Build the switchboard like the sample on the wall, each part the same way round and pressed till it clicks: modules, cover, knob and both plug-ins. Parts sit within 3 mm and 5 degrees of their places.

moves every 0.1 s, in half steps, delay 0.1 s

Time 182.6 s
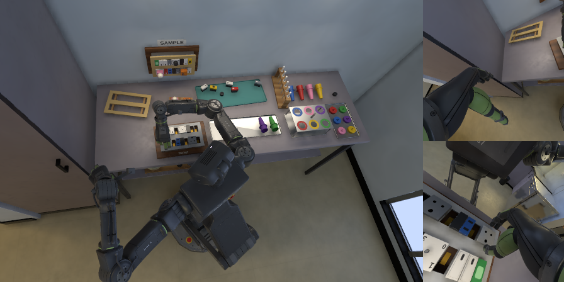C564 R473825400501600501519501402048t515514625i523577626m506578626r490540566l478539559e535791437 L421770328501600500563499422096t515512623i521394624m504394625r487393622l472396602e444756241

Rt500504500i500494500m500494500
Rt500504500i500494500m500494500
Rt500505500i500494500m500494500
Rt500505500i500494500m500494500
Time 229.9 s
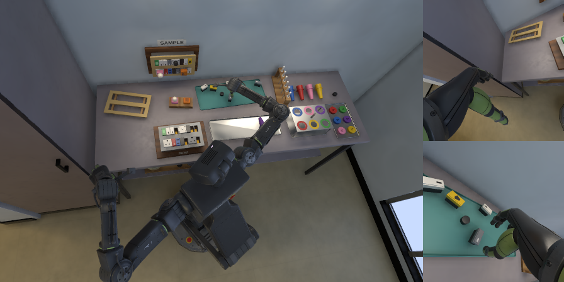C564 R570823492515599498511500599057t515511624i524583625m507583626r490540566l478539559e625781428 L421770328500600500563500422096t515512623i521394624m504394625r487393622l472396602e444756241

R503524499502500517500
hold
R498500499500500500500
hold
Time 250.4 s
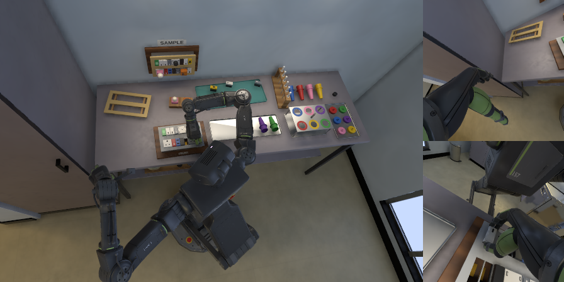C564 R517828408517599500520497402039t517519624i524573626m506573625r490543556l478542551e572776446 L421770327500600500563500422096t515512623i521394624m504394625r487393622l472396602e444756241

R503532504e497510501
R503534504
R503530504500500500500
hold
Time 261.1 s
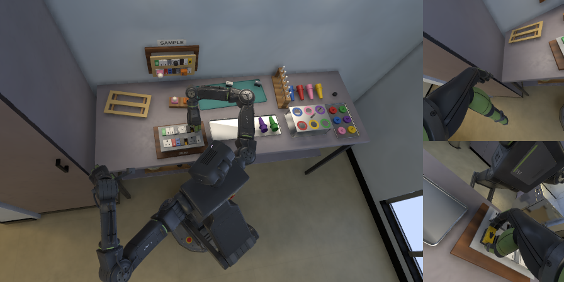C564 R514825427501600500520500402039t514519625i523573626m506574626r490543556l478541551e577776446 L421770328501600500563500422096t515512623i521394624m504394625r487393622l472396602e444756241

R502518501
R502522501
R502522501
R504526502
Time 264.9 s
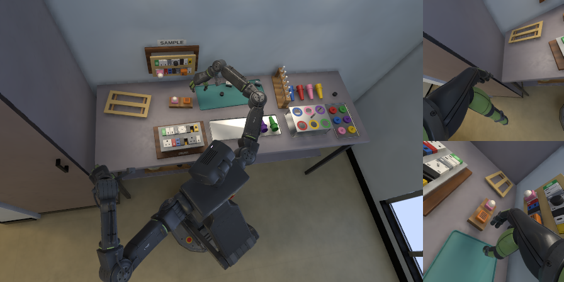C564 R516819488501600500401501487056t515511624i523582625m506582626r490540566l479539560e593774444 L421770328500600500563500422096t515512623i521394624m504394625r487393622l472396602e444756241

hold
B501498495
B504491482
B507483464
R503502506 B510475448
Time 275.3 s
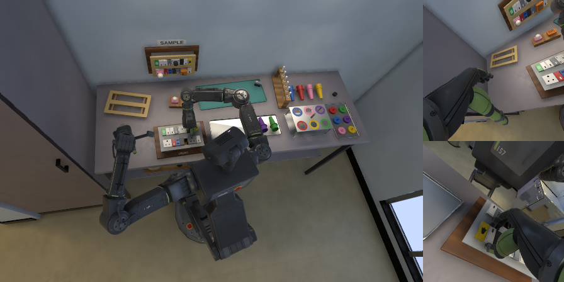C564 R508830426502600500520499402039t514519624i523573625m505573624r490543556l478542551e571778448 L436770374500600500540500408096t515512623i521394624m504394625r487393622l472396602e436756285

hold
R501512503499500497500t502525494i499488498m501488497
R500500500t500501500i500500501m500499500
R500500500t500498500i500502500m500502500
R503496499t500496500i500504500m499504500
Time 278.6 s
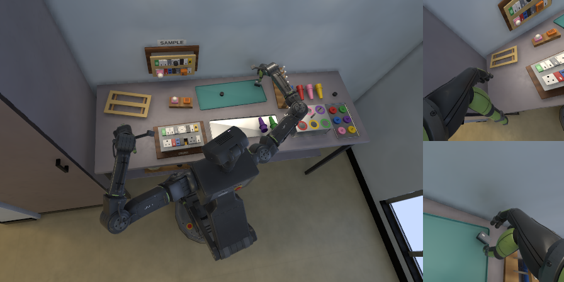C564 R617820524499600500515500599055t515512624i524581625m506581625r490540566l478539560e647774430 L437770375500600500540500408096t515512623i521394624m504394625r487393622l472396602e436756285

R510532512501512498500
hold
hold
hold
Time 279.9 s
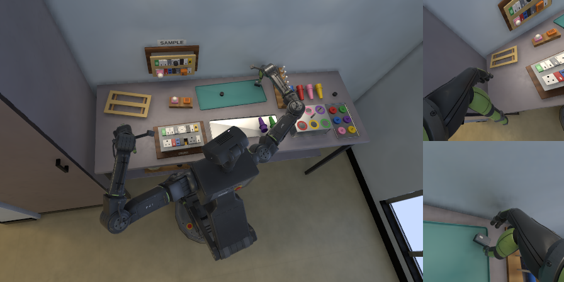C564 R619826526500600500523500597055t515512624i524581625m506581625r490540566l478539560e645775433 L437770375500600500540500408096t515512623i521394624m504394625r487393622l472396602e436756285

R502518496498500499500t500506500i500494500m501495500
R504538493t500504500i500498500m501499500
R504542493t501519498i499491499m500492499r500500498l500501498
R501530498t500504500i500495500m500496500r500500501l501500500
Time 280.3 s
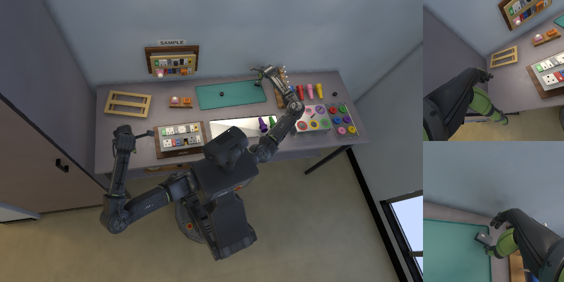C564 R619830526501600499523501597048t515515624i524578626m507579625r490540566l478539560e645776433 L436770375500600500540500408096t515512623i521394624m504394625r487393622l472396602e436756285

R500520500t500503501i500495500m500496501r500500501
R500512500t499499501i501497500m500497501l500500501
Rt500499500i500499500m500498500
Rt501518495i499491498m500491497r500500498l500500498
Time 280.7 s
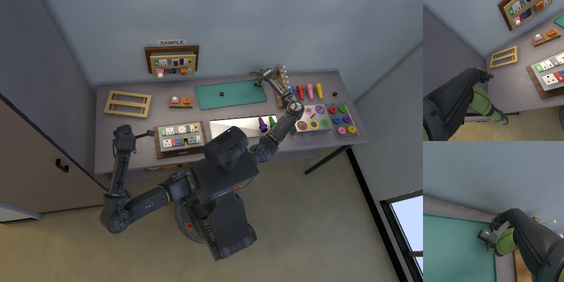C564 R619836525501600499523501597035t515522625i524572625m506574625r490540566l479539560e645778433 L437770375500600500540500408096t515512623i521394624m504394625r487393622l472396602e436756285

R498498499t500501500i499500500m500499500r499500500l501500500
Rt501510498i500496499m500495499r500500499l500500499
Rt499491502i501503501m500502501r500500501l500500501
Rt499494501
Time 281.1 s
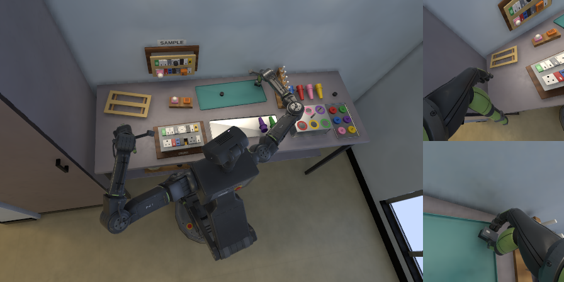C564 R619836525501600499523501597024t515529623i523568625m506569624r490540566l479539559e645778433 L437770375500600500540500408096t515512623i521394624m504394625r487393622l472396602e436756285

Rt499492501
Rt500498500
Rt500505500i500495500m500496500
R500498500
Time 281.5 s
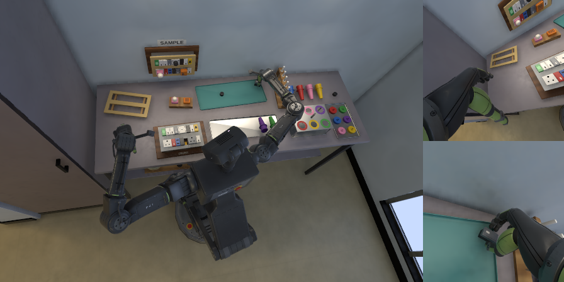C564 R619836525501600499523501597032t515523624i524570625m506570625r490540566l479539560e645778433 L437770375500600500540500408096t515512623i521394624m504394625r487393622l472396602e436756285

R501498503i500495500m500496500
Rt500504500i500495500m500496500
Ri500495500m500496500
Rt500499500i500499500m500496500
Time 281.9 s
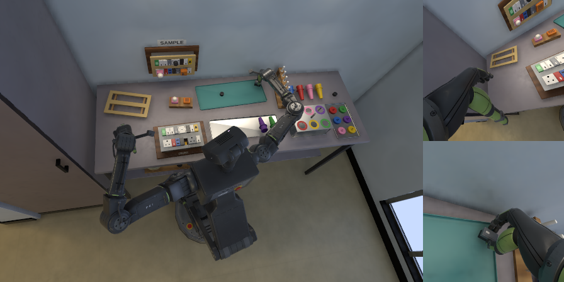C564 R619836526501600499523501597022t515528624i524565626m506566625r490540566l479539560e645778433 L437770375500600500540500408096t515512623i521394624m504394625r487393622l472396602e436756285

Rt501512497i499494498m500496498r500500499l500500499
Rt503525492i498489496m499491496r500500497l501500497
R500494500t504534486i497484494m499487494
R499470497r500500497l501501497
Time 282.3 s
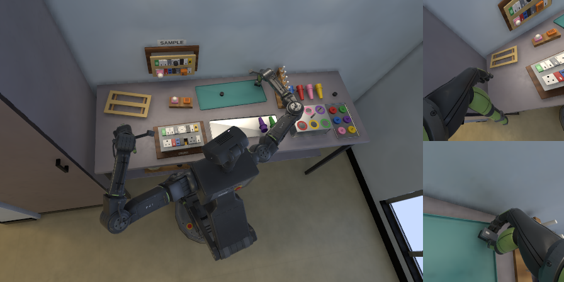C564 R619836526501600499523501597019t515529624i524562625m507563625r490540566l478539559e645778433 L437770375500600500540500408096t515512623i521394624m504394625r487393622l472396602e436756285

R497440494t504532486i497482493m499485493r500500497l501500497
R489412486500496500500r500500497l500500498e506472489
R475400474500488500500r500500497l500500498e508466484
R450424449500476500500
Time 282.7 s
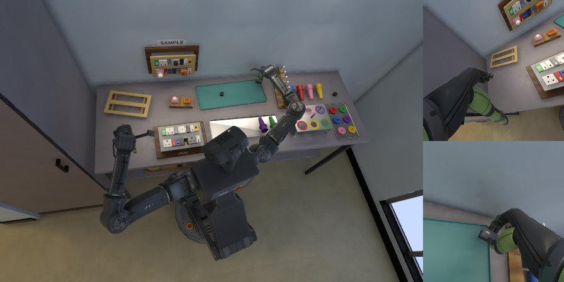C564 R619828525501600499523501597017t514531624i523563625m506563625r490540561l479539555e646775432 L437770375500600500540500408096t515512623i521394624m504394625r487393622l472396602e436756285

R427462424500464500500r500501497l500501498
R415484413500458500500
R411492411499456502500
R409498410497456501500r499501499l500501499
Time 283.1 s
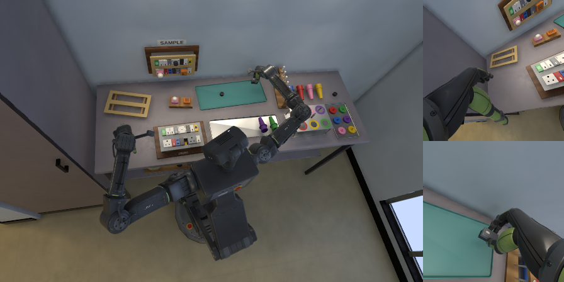C564 R604814510501600500499500600017t514531624i523563625m506563625r490541558l479540553e651774426 L437770374500600500540500408096t515512623i521394624m504394625r487393622l472396602e436756285

R409498410497456501500e511500488
R407498409500456500500e506496492
R407498409499456502500r500501499l500501499e501494498
R409498410497456501500
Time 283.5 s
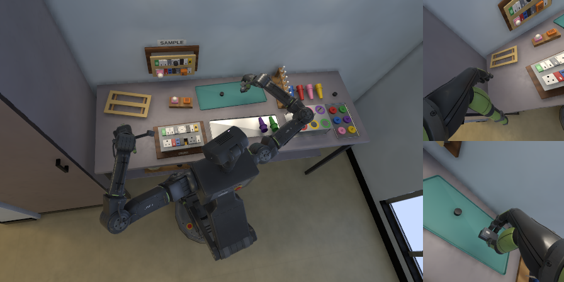C564 R588813493501600500470500595017t514531624i523563625m506563625r490542557l478541552e654775423 L437770374500600500540500408096t515512623i521394624m504394625r487393622l472396602e436756285

R408496412499458502500
R408498412499456502500
R409498410499456502500
R409498410497456501500e465468525
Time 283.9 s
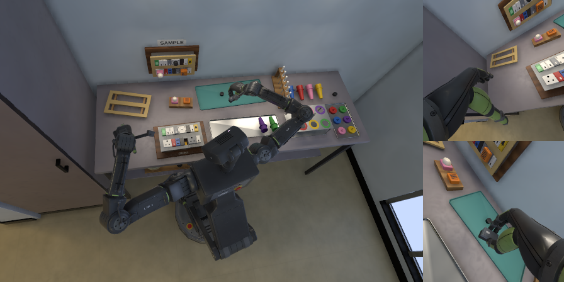C564 R566813471501600501438500578017t514531624i523563625m506563625r490542556l478542551e652772426 L436770374500600500540500408096t515512623i521394624m504394625r487393622l472396602e436756285

R409496410498458499500
R409496410500458500500
R409496410499456502500
R410498413499456502500e432464535
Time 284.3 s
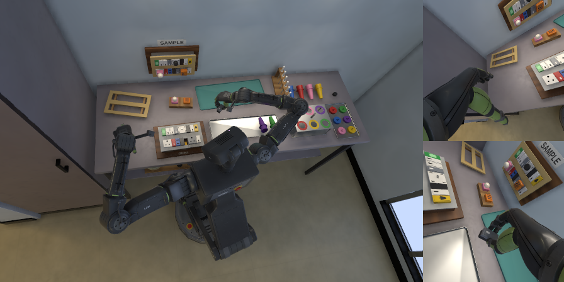C564 R549812454501600501419501558017t514531624i523563625m506563625r490542556l478542551e642765432 L436770374500600500540500408096t515512623i521394624m504394625r487393622l472396602e436756285

R411498411499456502500e422462534
R409496410499456502500e411464533
R411496411497458501500e403470531
R411496411497458501500e396476527
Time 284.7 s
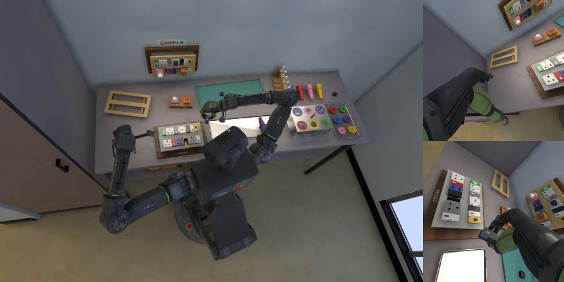C564 R527812432501600501403500525017t514531624i523563625m506563625r490542556l478542551e625757439 L436770374500600500540500408096t515512623i521394624m504394625r487393622l472396602e436756285

R411496411499456502500e391482520
R415502413499458502500e391490515
R420510420499462502500e391500511
R445528445499474502500e418514510
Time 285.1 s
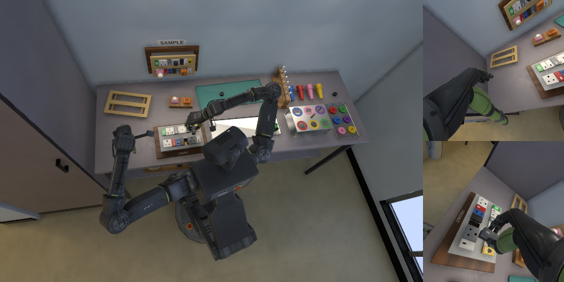C564 R510811415501600500400501496017t514531624i523563625m506563625r490542556l478542551e601753444 L436770374500600500540500408096t515512623i521394624m504394625r487393622l472396602e436756285

R475542474499486502500e456518506
R495530493
hold
Rt503532486r500501499
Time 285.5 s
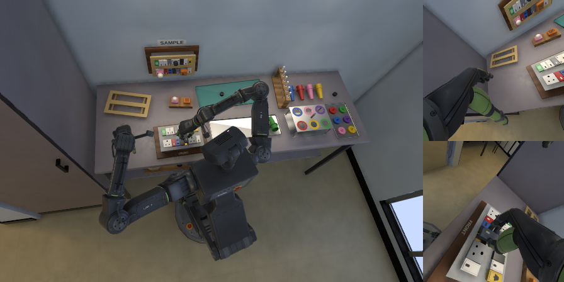C564 R500818405500600500402500479017t514531624i523563625m506563625r490542556l478542551e590755445 L436770374500600500540499408096t515512623i521394624m504394625r487393622l472396602e436756285

hold
hold
hold
hold
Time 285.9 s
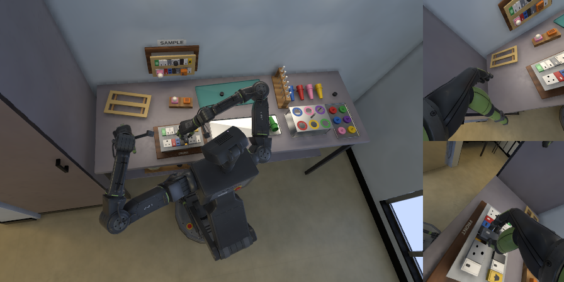C564 R500818405500600500402500480017t513531624i523563625m506563625r490543556l478542551e590755445 L436770374500600500540500408096t515512623i521394624m504394625r487393622l472396602e436756285

R502498501
hold
R502498501
R504498502
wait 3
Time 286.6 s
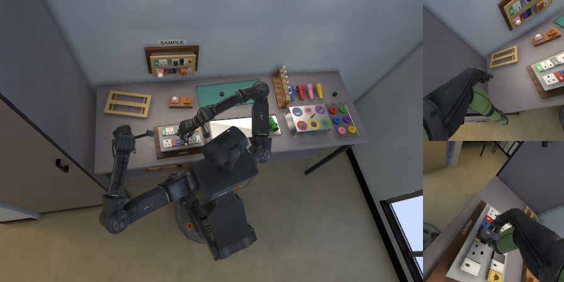C564 R500818405500600500402500480017t513531624i523563625m506563625r490543555l478542551e590755445 L436770374500600500540500408096t515512623i521394624m504394625r487393622l472396602e436756285

R504500502499502502500
R504502502499506502500
R504504502499508502500
R504506502
R504510502
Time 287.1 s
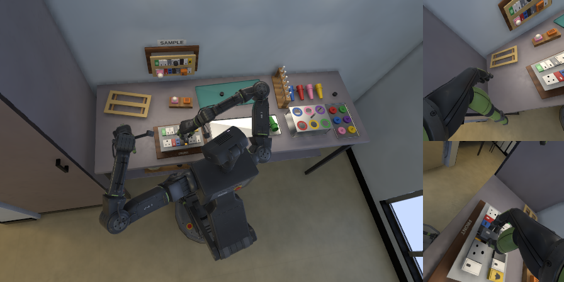C564 R500819405499600499401499483017t513531624i523563625m506563625r490543555l478542551e590755445 L436770374500600500540500408096t515512623i521394624m504394625r487393622l472396602e436756285

R503510499
R503510499
R502510501
R502510501
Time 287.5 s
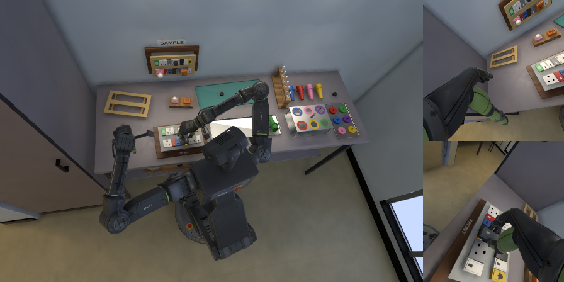C564 R500821405499600499401499484017t513531624i523563625m506563625r490543555l478542551e590756446 L436770374500600500540500408096t515512623i521394624m504394625r487393622l472396602e436756285

R502510501
R502510501
R503510499
R503510499
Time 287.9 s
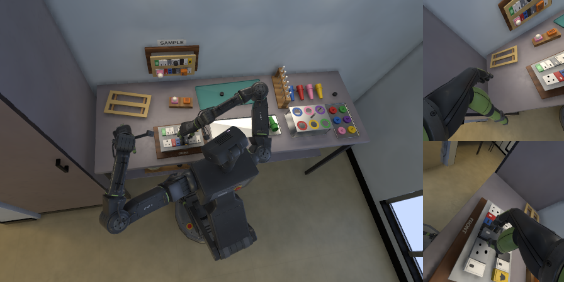C564 R500824406499600499401499484017t513531624i523563625m506563625r490543555l478542551e589758446 L436770374500600500540500408096t515512623i521394624m504394625r487393622l472396602e436756285

R502510501
R502508501
hold
R503502499
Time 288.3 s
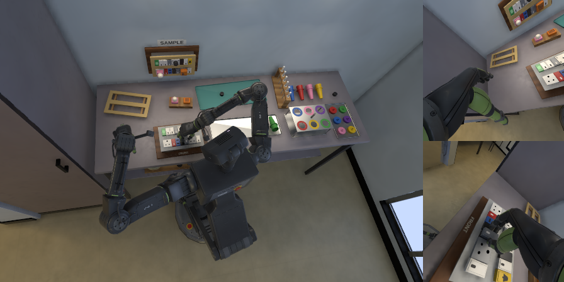C564 R500826406499600499401499484017t513531624i523563625m506563625r490543555l478542551e589759447 L436770374500600500540500408096t515512623i521394624m504394625r487393622l472396602e436756285

hold
hold
Rt503521493i499488496m500490496
Rt501505499i500497499m500497499
Rt500499500i500502500m500501500
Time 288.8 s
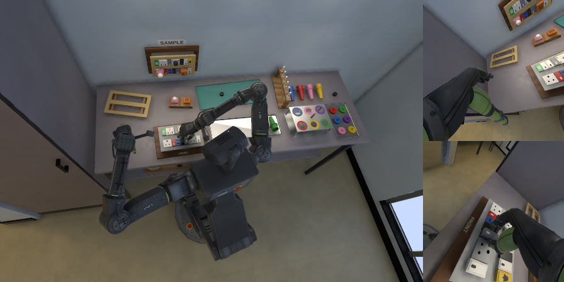C564 R500826405499600499401499484017t513531624i523563625m506564625r490543555l478542551e589759447 L436770374500600500540500408096t515512623i521394624m504394625r487393622l472396602e436756285

Rt500497500i499504500m500504500
Rt500494500i499507500m500507500r500499501l500500501
R502500501t501493500i500506500m500508500r500498504l500498504
Rt501496500m500503500r500497505l501497504
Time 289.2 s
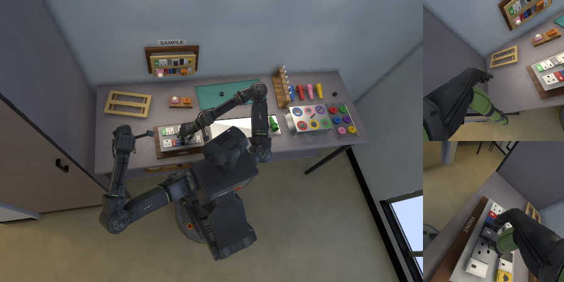C564 R500826406499600499401499484026t513527624i523567625m506568625r490543556l478542551e589759447 L436770374500600500540500408096t515512623i521394624m504394625r487393622l472396602e436756285

Rt501499500i501501500r500499506l501499503
Rr500500503
Rr500500502l500500502
R502494501r500499503
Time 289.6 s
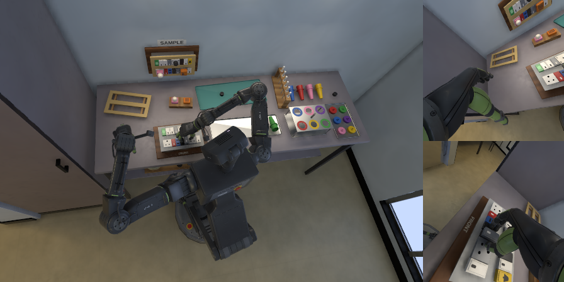C564 R500826406499600499401499484033t514523624i524571625m506571625r490541562l478540555e589759447 L436770374500600500540500408096t515512623i521394624m504394625r487393622l472396602e436756285

R503486499l500500502
R503478499r500500502
R503478499r500501502l500500502
R502482501
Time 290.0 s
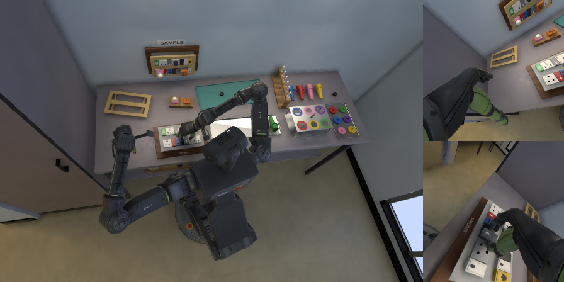C564 R500824405499600499401499484033t514523624i524571625m506571625r490540565l478540557e589758446 L436770374500600500540500408096t515512623i521394624m504394625r487393622l472396602e436756285

hold
Rl501500501
hold
Rl501499501
R502498501t501505500i500495500m501496501
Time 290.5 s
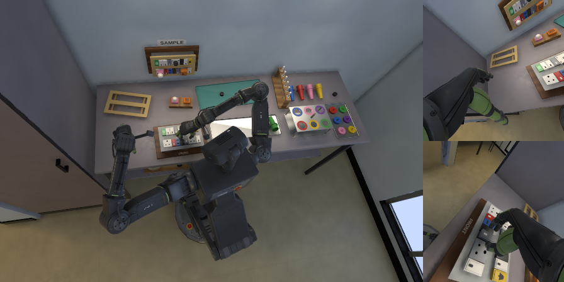C564 R500822405499600499401499484033t514523624i524571625m506571625r490541566l479540559e590757446 L436770374500600500540500408096t515512623i521394624m504394625r487393622l472396602e436756285

R502496501499500497500e496490495
Ri500495500m500495500
Rt500504500i500495500m500494500
Rt500504500i500495500m500494500
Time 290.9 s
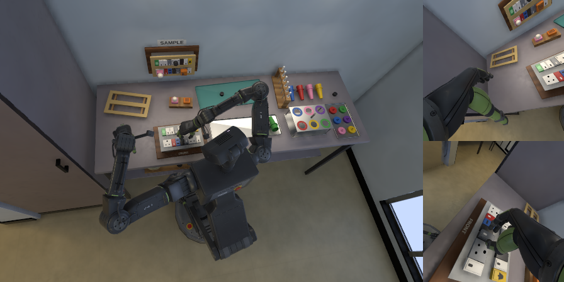C564 R500822406500600499401500484023t515528624i524565625m506566625r490541567l479539560e590756446 L436770374500600500540500408096t515512623i521394624m504394625r487393622l472396602e436756285

Rt500504500i500494500m500495500
Rt500504500i500494500m500494500
Rt500504500i500494500m500494500
R502498501t500504500i500494500m500494500
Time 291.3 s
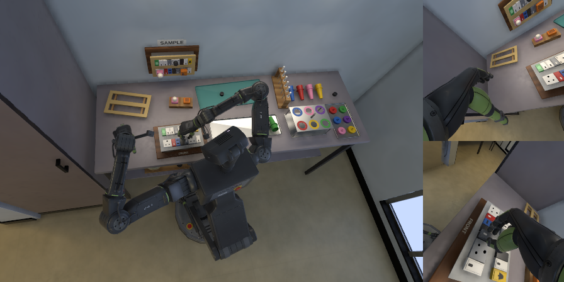C564 R500822406500600499401500484010t515533624i524558626m506558626r490541567l479539560e590756446 L436770374500600500540500408096t515512623i521394624m504394625r487393622l472396602e436756285

Rt500504500i500494500m500494500
R502500501t500504500m500495499
R502504501t500504500i500497499
R502506501t500504500
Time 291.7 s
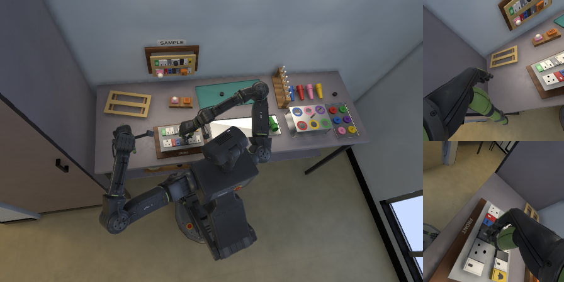C564 R500822406500600499401500484000t515538624i524551626m506551625r490541567l479539560e590756446 L436770374500600500540500408096t515512623i521394624m504394625r487393622l472396602e436756285

R503508499t499505500m500499500
R503510499t500502499i499499500r500500499
R503512499t500506498i499496499m499496499r500500498l500500498
R504516500t501507498i499495499r500500497l500500497
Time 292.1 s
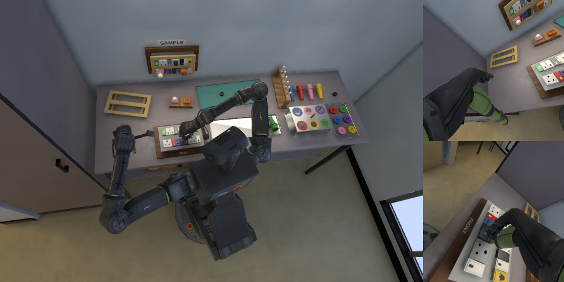C564 R500823406500600499401499484000t515540625i524551625m506551625r490541566l479539560e589757446 L436770374500600500540500408096t515512623i521394624m504394625r487393622l472396602e436756285

R505518503t501507498r500500497
R504516502r500500497l500500497
R502516501r500500497l500501498
R503520499
